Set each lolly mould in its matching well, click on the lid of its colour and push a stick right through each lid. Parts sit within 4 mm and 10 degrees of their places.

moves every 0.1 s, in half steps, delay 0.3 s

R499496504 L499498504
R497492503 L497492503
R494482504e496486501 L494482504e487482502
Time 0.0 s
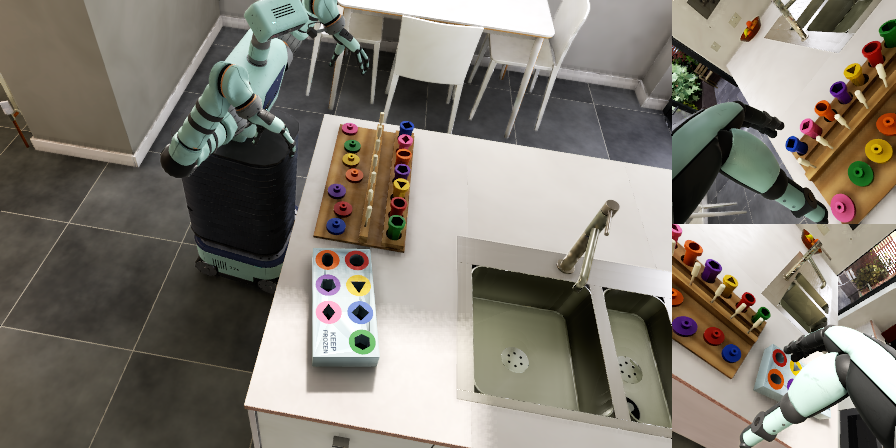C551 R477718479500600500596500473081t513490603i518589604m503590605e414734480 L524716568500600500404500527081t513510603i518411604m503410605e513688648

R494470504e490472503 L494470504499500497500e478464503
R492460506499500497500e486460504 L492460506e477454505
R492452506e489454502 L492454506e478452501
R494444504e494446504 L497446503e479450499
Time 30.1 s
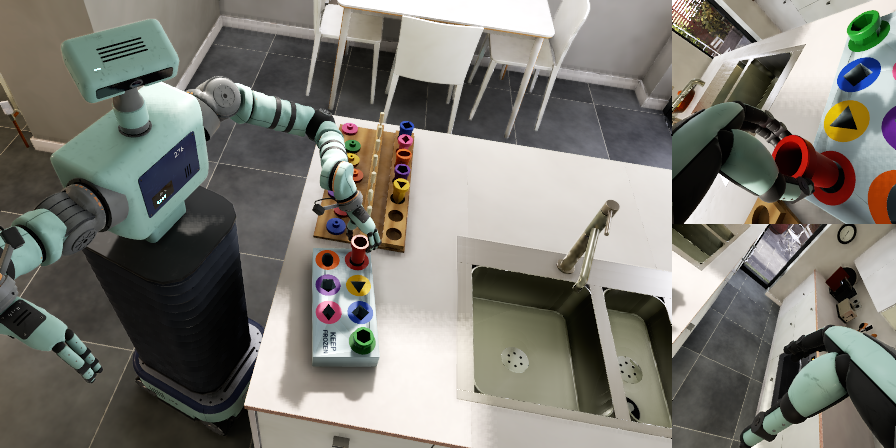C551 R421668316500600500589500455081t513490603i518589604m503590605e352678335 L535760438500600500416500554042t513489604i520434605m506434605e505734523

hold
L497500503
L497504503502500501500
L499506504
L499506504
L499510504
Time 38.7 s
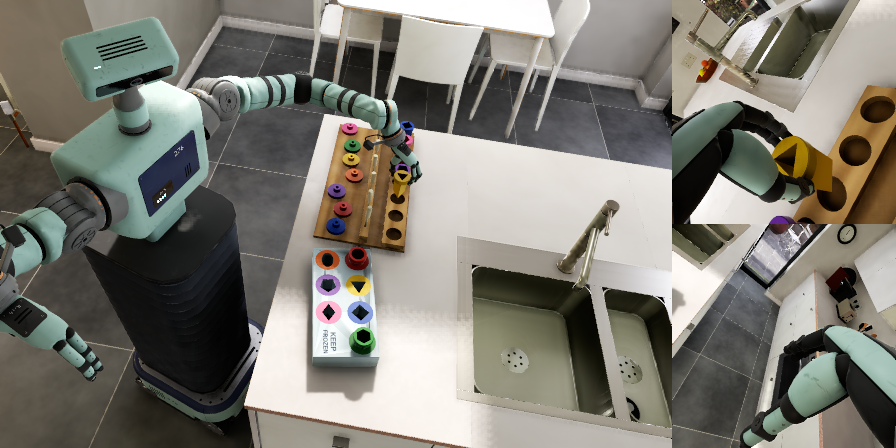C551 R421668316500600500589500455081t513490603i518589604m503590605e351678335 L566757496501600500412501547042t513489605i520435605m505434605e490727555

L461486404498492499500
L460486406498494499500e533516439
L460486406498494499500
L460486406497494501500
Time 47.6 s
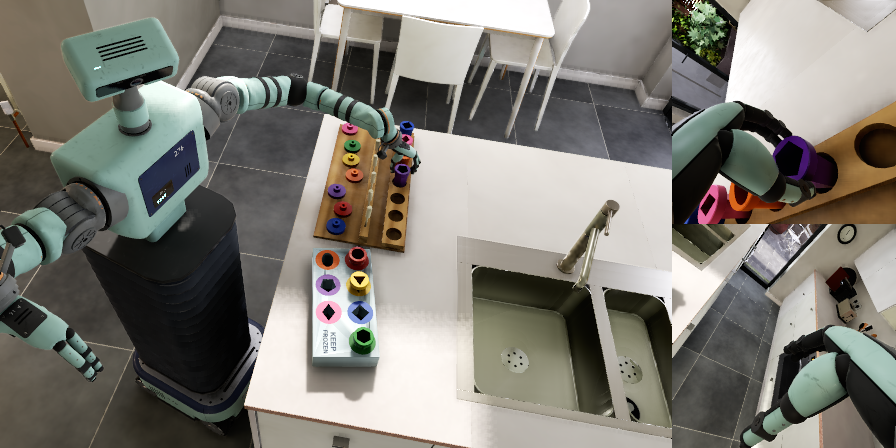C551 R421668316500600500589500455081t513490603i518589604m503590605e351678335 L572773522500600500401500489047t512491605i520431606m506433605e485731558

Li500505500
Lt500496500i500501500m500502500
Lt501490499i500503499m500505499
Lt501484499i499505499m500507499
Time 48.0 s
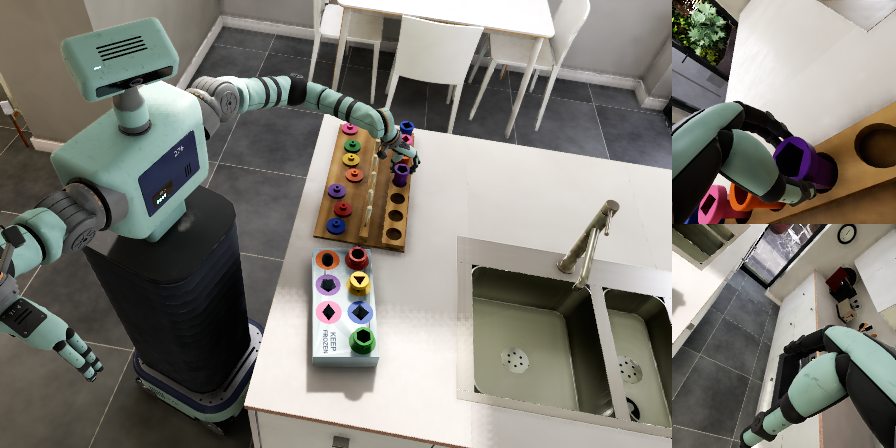C551 R421668316500600500589500455081t513490603i518589604m503590605e351678335 L572773522500600500401500489046t512492605i520435606m505433605e485731558

Lt501485498m500507498
L499478502t501485498i499508499m500508498
L499448502
L495420496500502500500
L491400490500504500500
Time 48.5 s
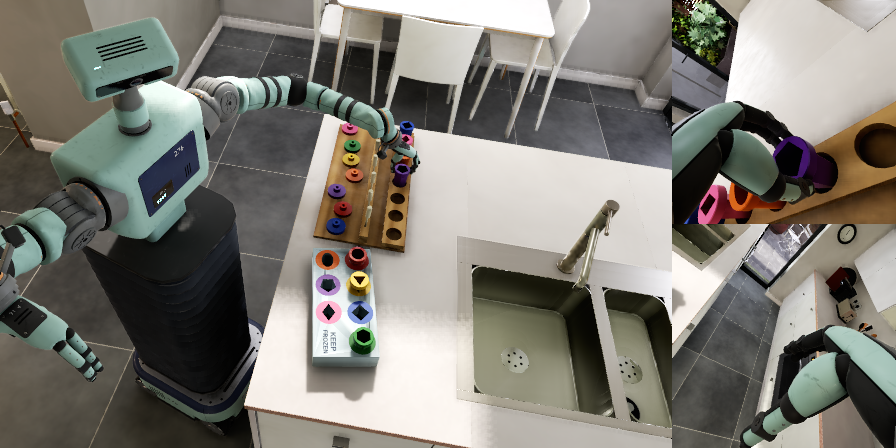C551 R421668316500600500589500455081t513490603i518589604m503590605e351678335 L572773522500600500401500489042t513489605i520435605m505434605e485731558

L483396475500508500500
L473406455500514500500
L463424435500520500500
L455448419500524500500
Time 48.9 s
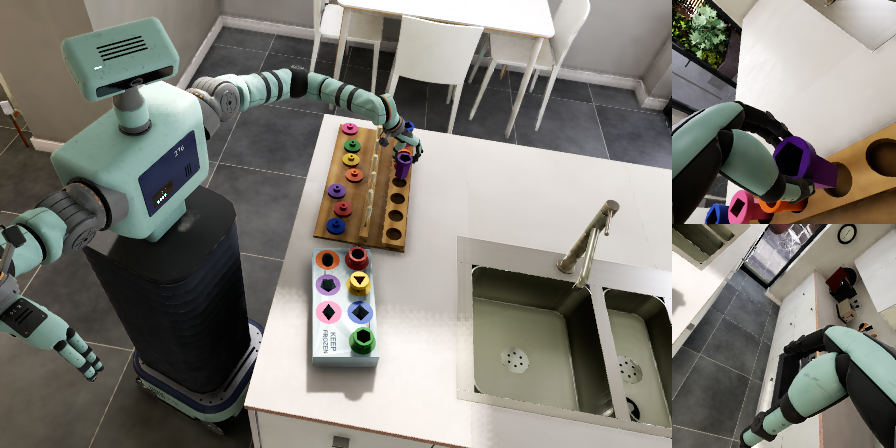C551 R421668316500600500589500455081t513490603i518589604m503590605e351678335 L572758521500600500400500490042t513489604i520436605m505435605e486723560

L450470411500528500500e515500486
L447486406499530502500e520512477
L446496404499530502500
L448498404497530501500
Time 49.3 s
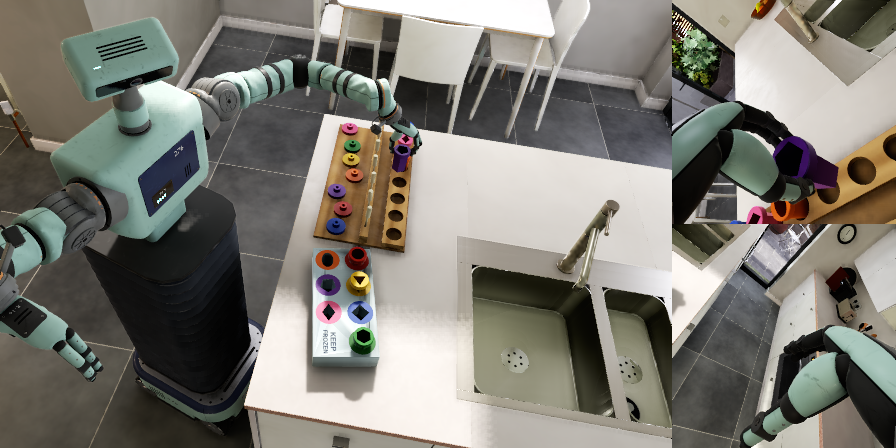C551 R421668316500600500589500455081t513490603i518589604m503590605e351678335 L564742508501600500400501504042t513489604i520436605m505435605e489716559

L446502404497530501500
L446502404500530500500
L445500406500530500500e531522451
L445500406497530501500e529528444
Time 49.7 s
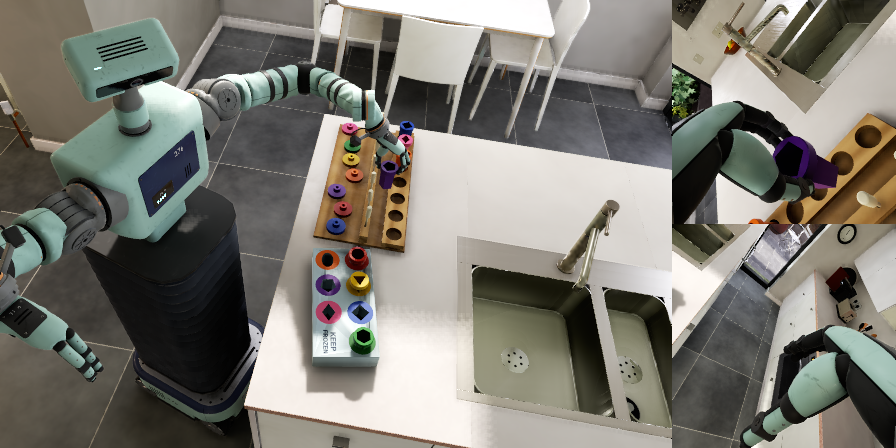C551 R421668316500600500589500455081t513490603i518589604m503590605e352678335 L553741487500600500403500526042t513489604i520436605m505435605e493718554

L446500404497530501500
L448500404497530501500
L447500406500530500500
L447500408500530500500
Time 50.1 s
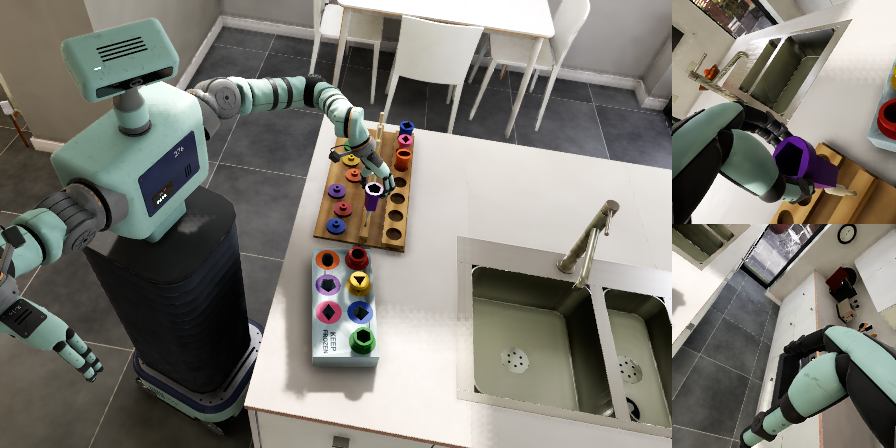C551 R421668316500600500589500455081t513490603i518589604m503590605e352678335 L541742466500600501412500547042t513489604i520436605m505435605e500723544

L447502408497530501500e519522424
L450506411497528501500e514526422
L454512417498526499500e508526427
L456522424498524499500e502528433
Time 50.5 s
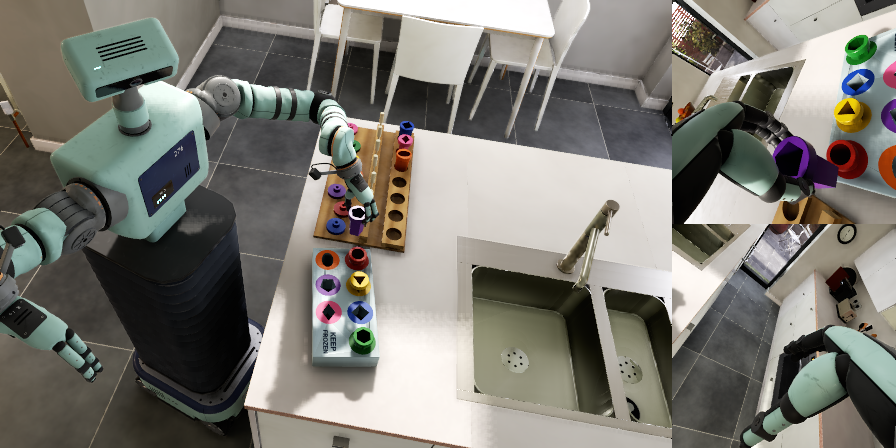C551 R421668316500600500589500455081t513490603i518589604m503590605e351678335 L530742445501600501424500565042t513489604i520436605m505435605e506725529

L462534437500520500500e493534445
L470546452500516500500e488538462
L479554470497512501500e482542479
L490556486
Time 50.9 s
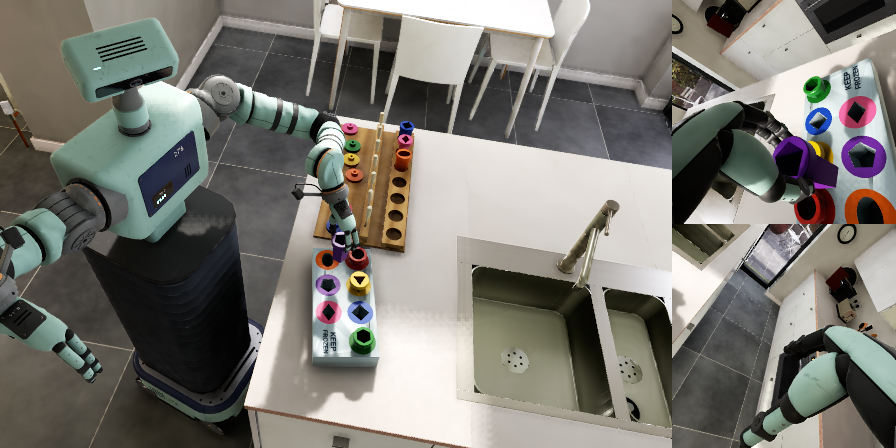C551 R421668316500600500589500455081t513490603i518589604m503590605e351678335 L520746426500600500439500579042t513489604i520436605m505435605e508731513

L497540497
L499518504
L499502504
hold
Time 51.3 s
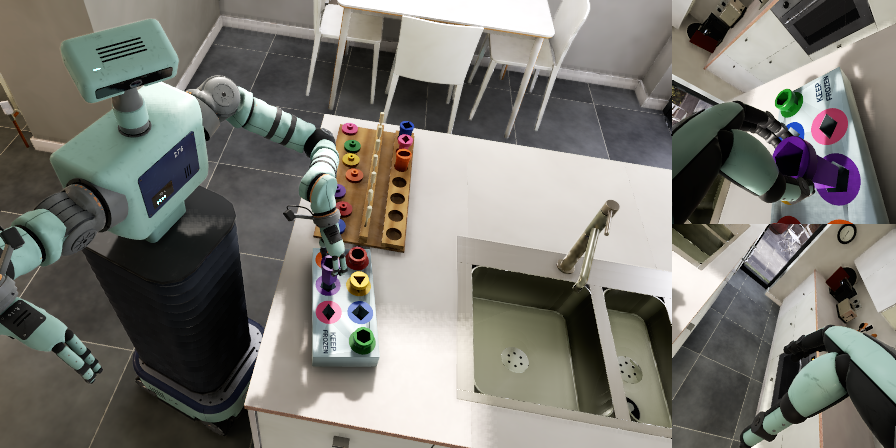C551 R421668316500600500589500455081t513490603i518589604m503590605e352678335 L515757418500600500446500584042t513489604i520436605m505435605e505739507

hold
hold
hold
L500498506
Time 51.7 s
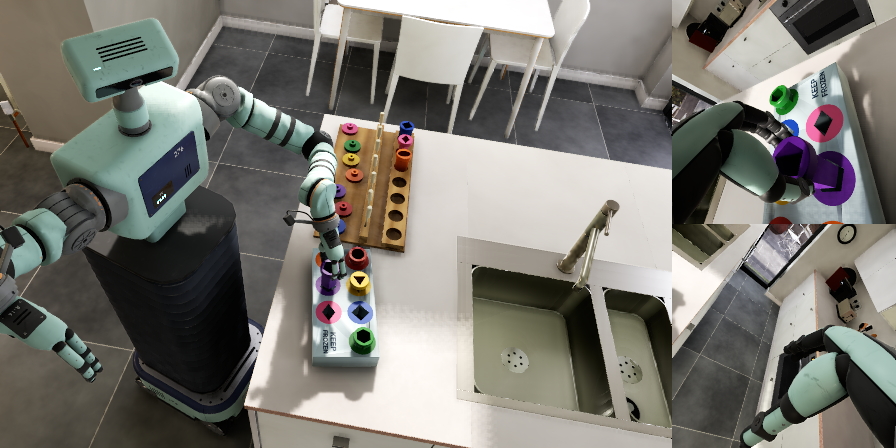C551 R421668316500600500589500455081t513490603i518589604m503590605e352678335 L515760417500600500446500584042t513489604i520436605m505435605e504741507

hold
hold
hold
L499502502
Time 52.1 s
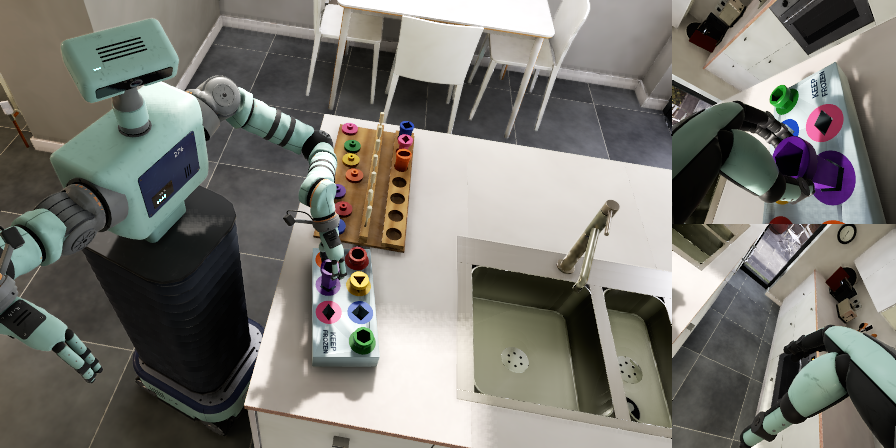C551 R421668316500600500589500455081t513490603i518589604m503590605e352678335 L515760418500600500446500584042t513489604i520436605m505435605e504741508

L497508501
L497512501
L499518502
L499530504
L499542504
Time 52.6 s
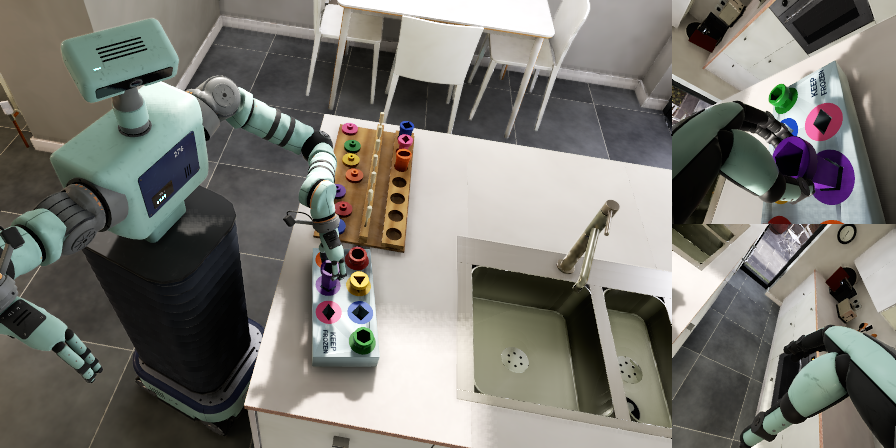C551 R421668316500600500589500455081t513490603i518589604m503590605e352678335 L515761418500600500446500584042t513489604i520436605m505435605e504741508

L499544504
L499536504
L499520502
hold
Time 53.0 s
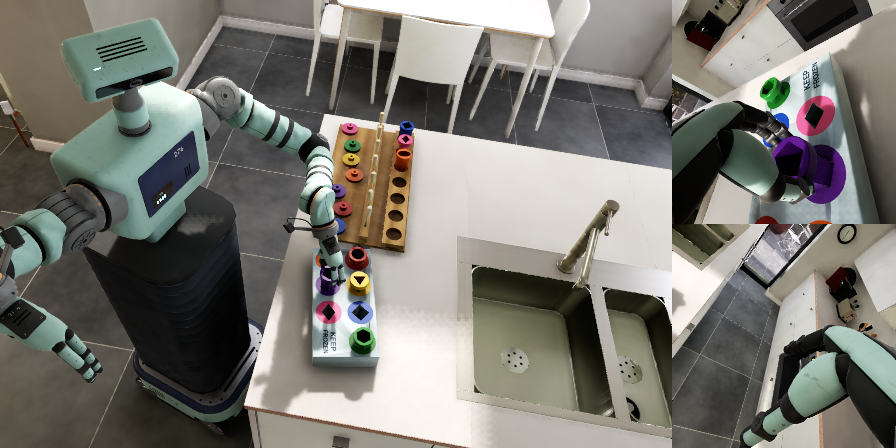C551 R421668316500600500589500455081t513490603i518589604m503590605e352678335 L515768418500600500446500584042t513489604i520436605m505435605e501745509

hold
hold
Lt500489499i499506499m500505499
Lt500496500i500502500m500502500
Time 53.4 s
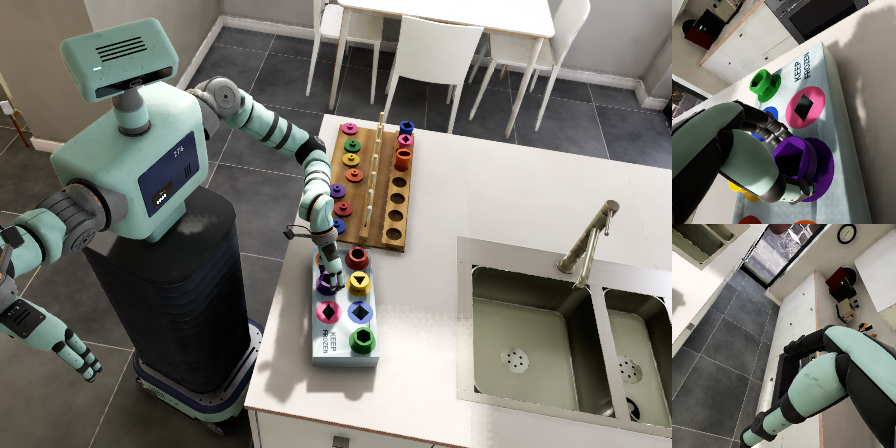C551 R421668316500600500589500455081t513490603i518589604m503590605e352678335 L515773418500600500446500584042t513490604i520436605m505435605e499748509

Lt500501500i500499500m500499500
L499496504t500501500i500498500
Lt500502500i500498500m500498500
Lt500502500i500498500m500497500
L499498502t500505500i500493500m500493500
Lt500506500i500491500m500492500
Lt500504500
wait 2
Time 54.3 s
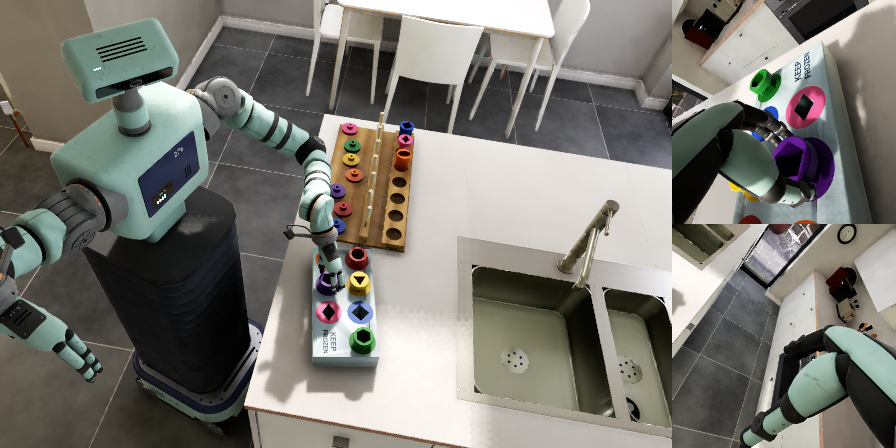C551 R421668316500600500589500455081t513490603i518589604m503590605e352678335 L515773418500600500446500584049t513493605i520432606m505431605e499748509

hold
L499492504
L500464506
L504434512
L514420534500498500500
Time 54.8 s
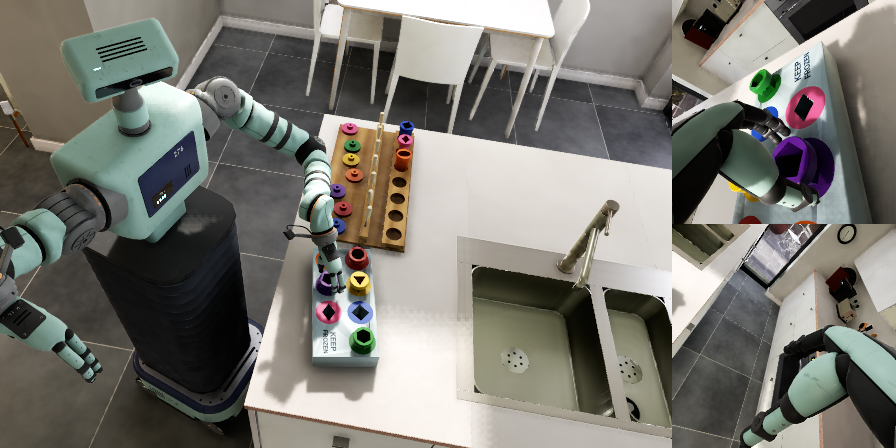C551 R421668316500600500589500455081t513490603i518589604m503590605e352678335 L515773418500600500446500584060t512497605i520425605m505425605e499748509

L525422557500494500500
L537440578500492500500e509466560
L544462593500490500500
L546480600500490500500
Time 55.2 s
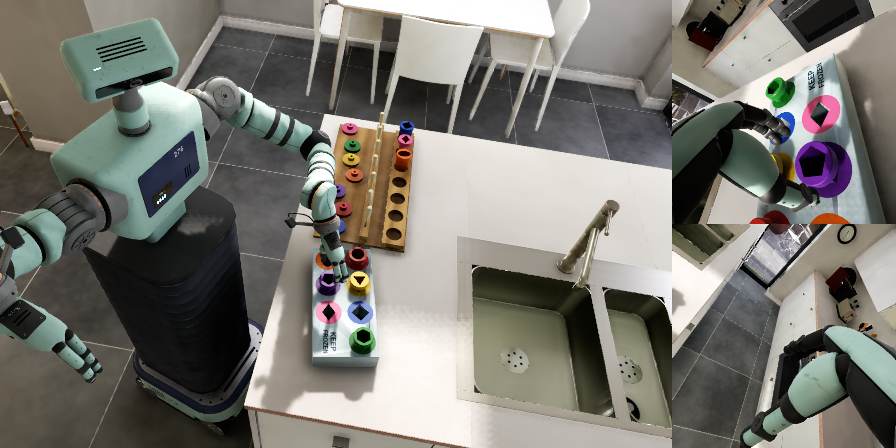C551 R421668316500600500589500455081t513490603i518589604m503590605e352678335 L517762421500600500446500584060t512497605i520425605m505425605e503742511

L546490600500490500500
L544494600502490501500e472486577
L545496598502490501500
L547498598500490500500
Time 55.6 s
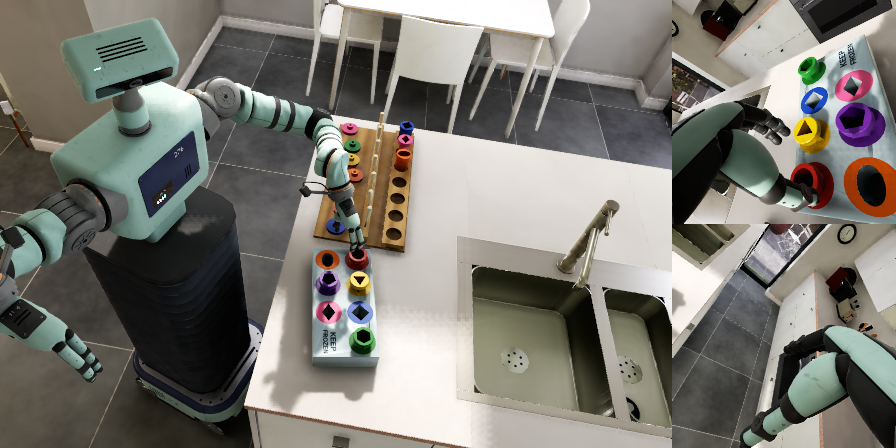C551 R421668316500600500589500455081t513490603i518589604m503590605e352678335 L526753439500600499440501580060t512497605i520425605m505425605e503735527

L547498598500490500500
L546498600503490499500e466484556
L546496600503490499500e467486548
L546496600500490500500e466484543
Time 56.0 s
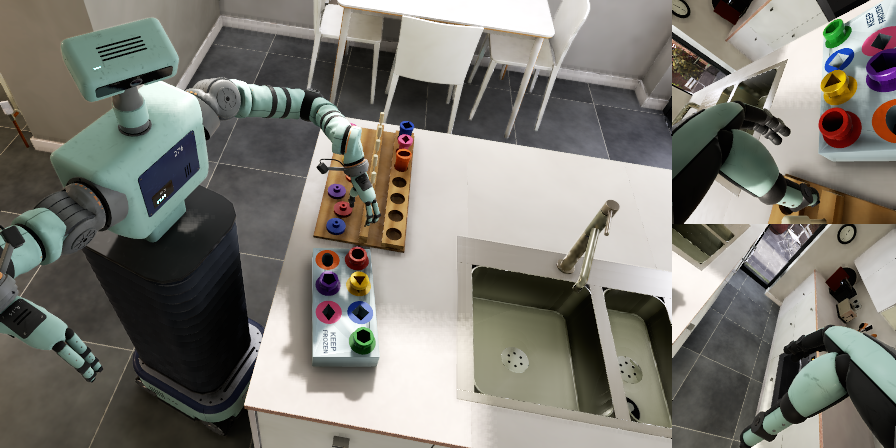C551 R421668316500600500589500455081t513490603i518589604m503590605e351678335 L536753461500600499434500575060t512497605i520425605m505425605e496731544

L545496598500490500500e468484538
L545498598503490499500e473488531
L545496598503490499500e479490525
L545496598500490500500e483492518
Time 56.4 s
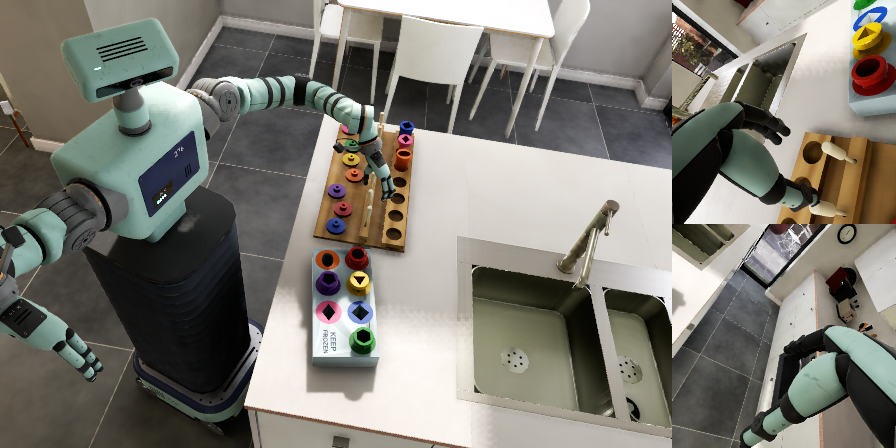C551 R421668316500600500589500455081t513490603i518589604m503590605e352678335 L547752482500600499429500570060t512497605i520425605m505425605e489728556

L547496598500490500500e487492513
L545498598503488499500e493494508
L544500595503488499500
L543504591500490500500
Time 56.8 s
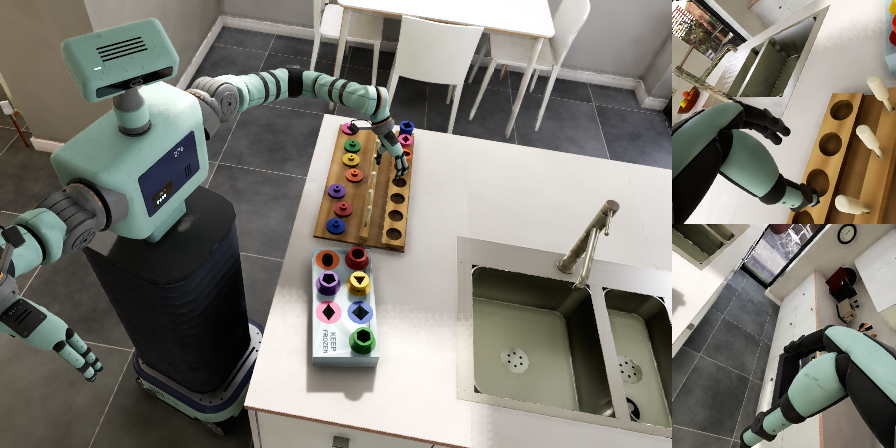C551 R421668316500600500589500455081t513490603i518589604m503590605e352678335 L557752504500600499424500565060t512497605i520425605m505425605e483726561

L541508586500492500500
L535520577503492499500
L533530566503492499500
L523542546
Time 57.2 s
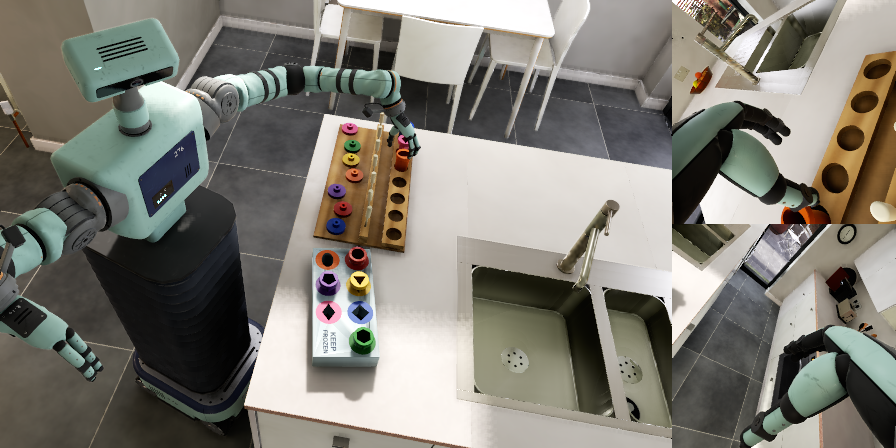C551 R421668316500600500589500455081t513490603i518589604m503590605e352678335 L568753525500600499419500559060t512497605i520425605m505425605e483725562

L513546525503496499500
L504530512
hold
L496498499500500500500
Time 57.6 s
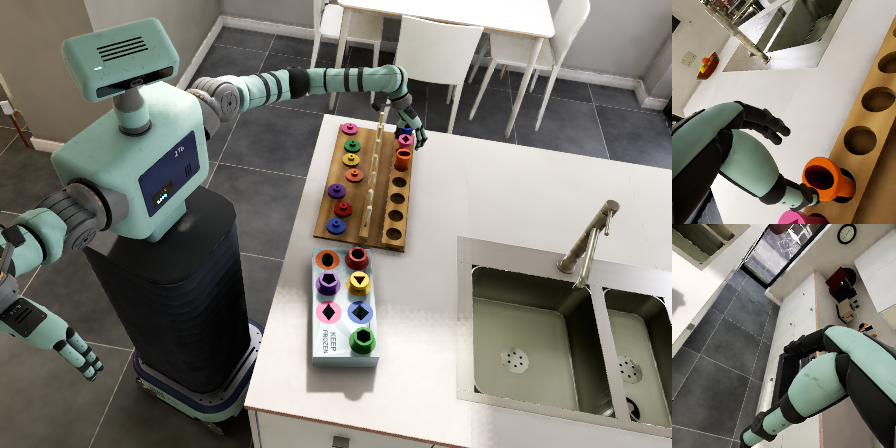C551 R421668316500600500589500455081t513490603i518589604m503590605e352678335 L575759539500600499417500555060t512497605i520425605m505425605e485727559

hold
L496500499
L495516496
L494532494
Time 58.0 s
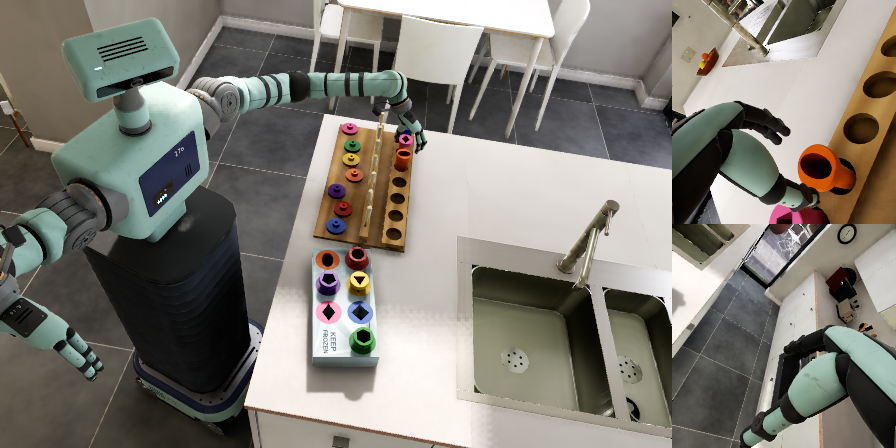C551 R421668316500600500589500455081t513490603i518589604m503590605e352678335 L576764541500600500416500554060t512497605i520425605m505425605e485729559

L495540496
L496538499
L498522499
hold
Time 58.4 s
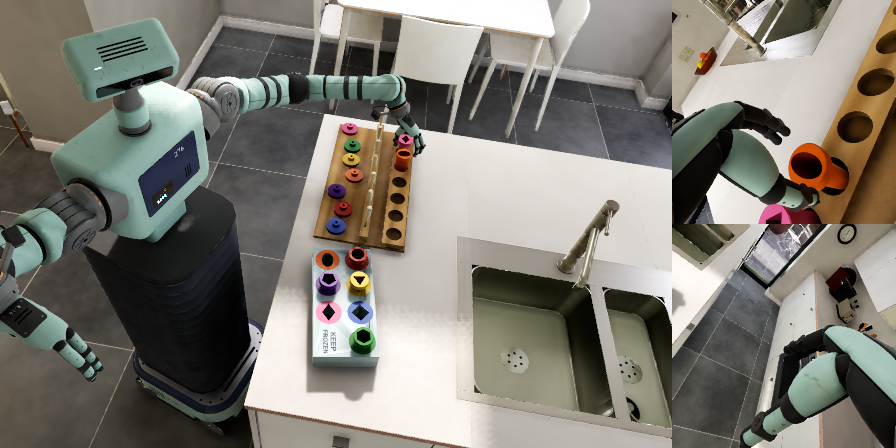C551 R421668316500600500589500455081t513490603i518589604m503590605e352678335 L575768540500600500416500554060t512497605i520425605m505425605e485731558

hold
hold
hold
hold
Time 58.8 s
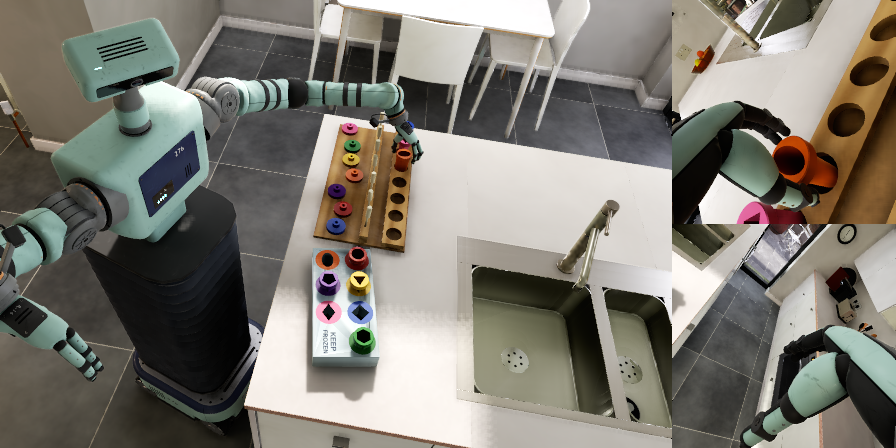C551 R421668316500600500589500455081t513490603i518589604m503590605e352678335 L575774539500600500416500554060t512497605i520425605m505425605e484733557

L496496499
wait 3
Lt500495500i500504500m500505500
hold
Lt500495500i500504500m500505500
Lt500495500i500505500m500505500
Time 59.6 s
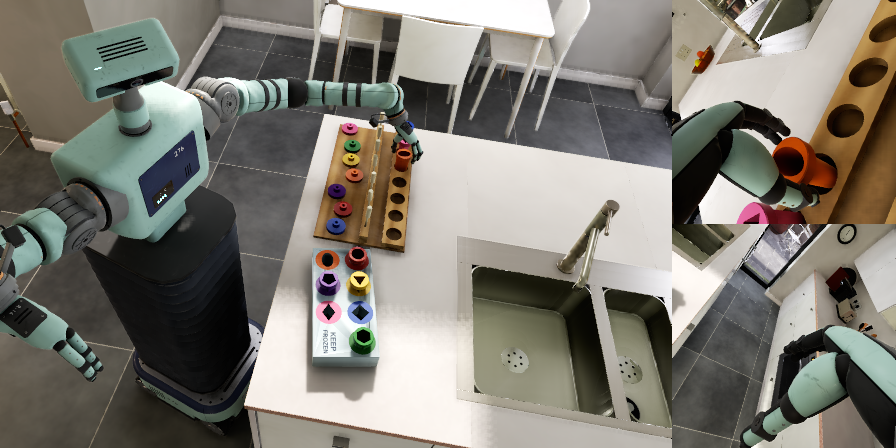C551 R421668316500600500589500455081t513490603i518589604m503590605e352678335 L575773539500600500416500554060t512497605i520425605m505425605e484733557

Lt500496500m500505500
Lt500496500i500505500m500505500
Lt500501500i500505500m500501500
Li500505500m500499500
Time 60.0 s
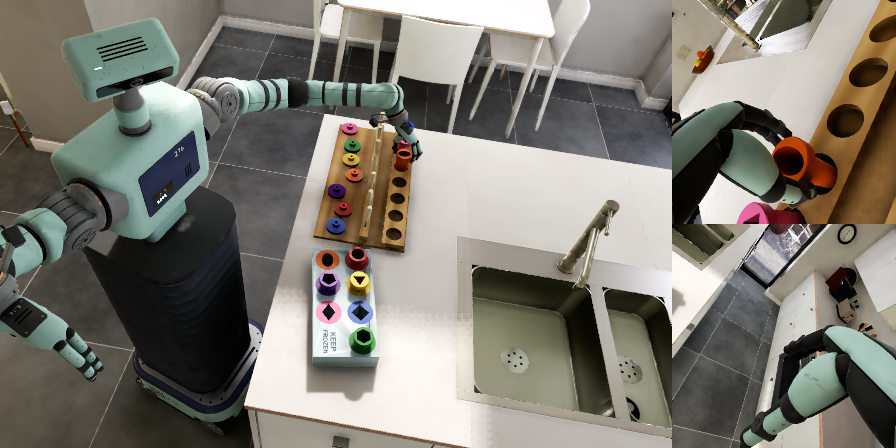C551 R421668316500600500589500455081t513490603i518589604m503590605e352678335 L575773539500600500416500554048t513491605i520430605m505431605e484733557

Li500505500
Lt500494500i500501500m500503500
Lt501488499i499502499m500506499
Lt501483498i499504499m500508498
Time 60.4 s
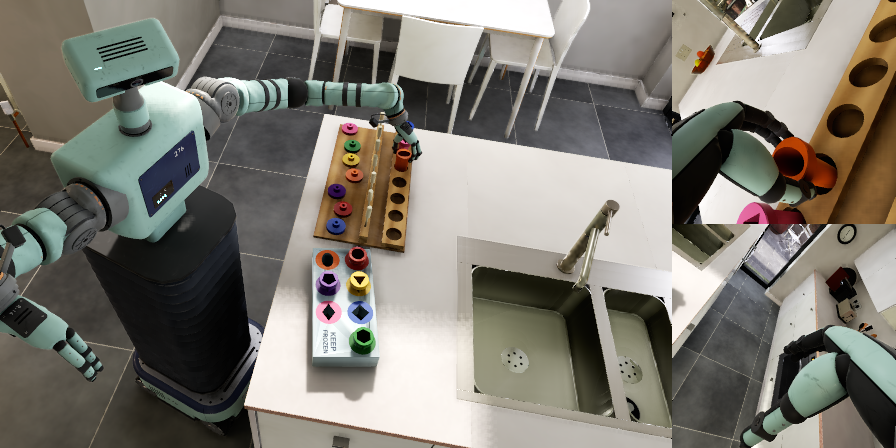C551 R421668316500600500589500455081t513490603i518589604m503590605e352678335 L575773539500600500416500554046t513492605i520435606m505432605e484733557

L498480499t501485498i499506499
L498450499t501485498i499508499m500508498
L496422499500502500500
L492404491500504500500
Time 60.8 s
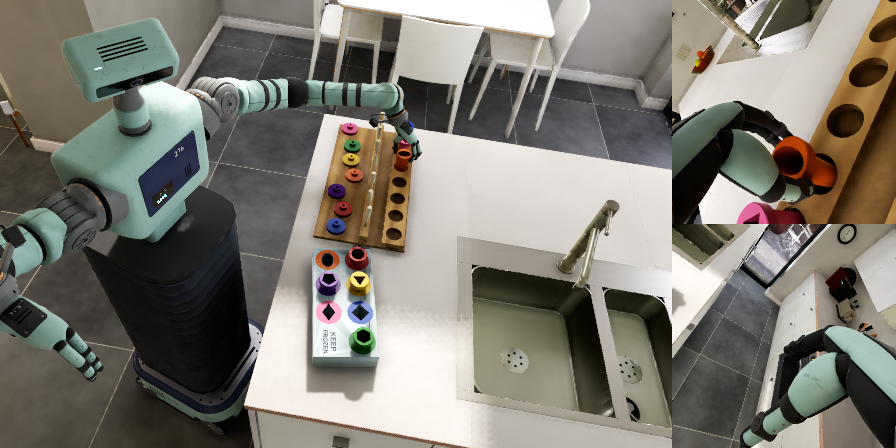C551 R421668316500600500589500455081t513490603i518589604m503590605e352678335 L575773539500600500416500554043t513490604i520435605m505434605e484733557

L486400478500510500500
L477406463500516500500
L465422446500524500500
L457442433499530502500
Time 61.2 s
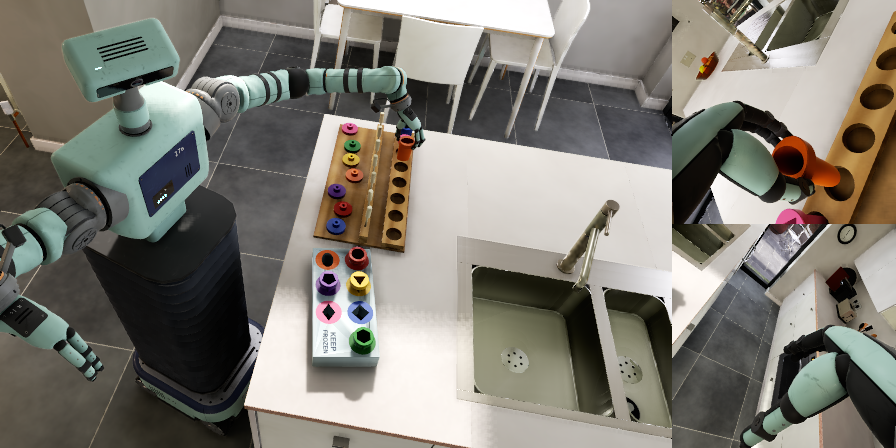C551 R421668316500600500589500455081t513490603i518589604m503590605e352678335 L574756538500600500417500556043t513489604i520435605m505434605e485726560

L454462425497534501500
L452478423497536501500e504506495
L452490423500536500500
L452496423500536500500
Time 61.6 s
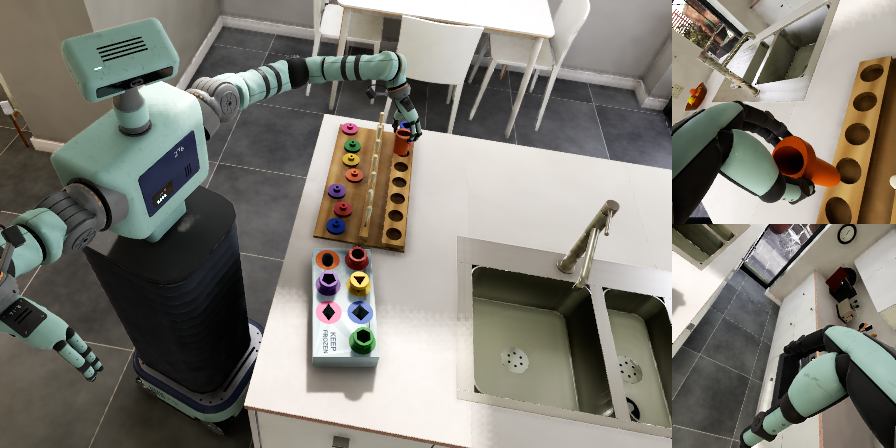C551 R421668316500600500589500455081t513490603i518589604m503590605e352678335 L566741525500600501429500571043t513489604i520435605m505434605e485719562

L452498423497536501500
L452498423497536501500
L453498421497536501500
L453498421499536502500
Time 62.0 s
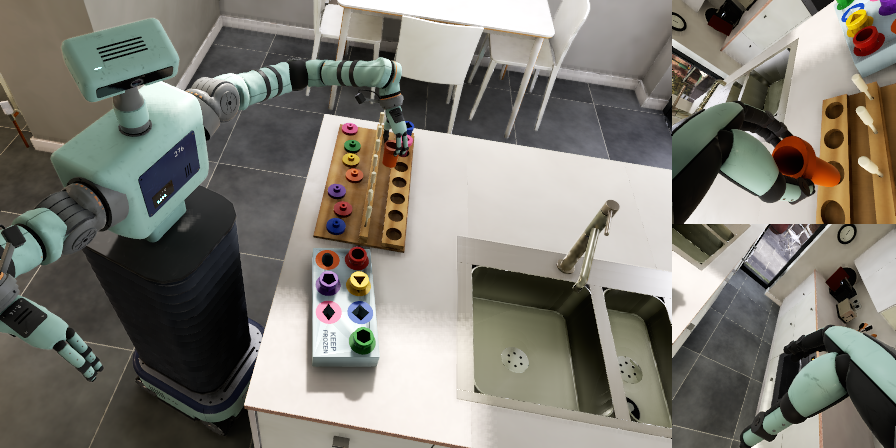C551 R421668316500600500589500455081t513490603i518589604m503590605e352678335 L556740508501600501451500587043t513489604i520435605m505434605e486720561

L452498423500536500500e522516472
L452498423498534499500e527518465
L451498420497534501500
L452498423497536501500
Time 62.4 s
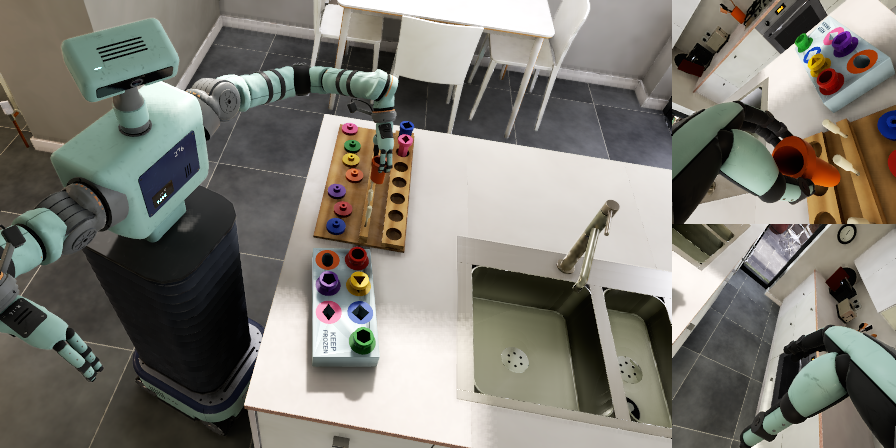C551 R421668316500600500589500455081t513490603i518589604m503590605e352678335 L546740491500600501475499597043t513489604i520435605m505434605e490721557

L452498425499536502500
L452498425500534500500
L452498423498534499500e529516444
L452498423497536501500e529516438
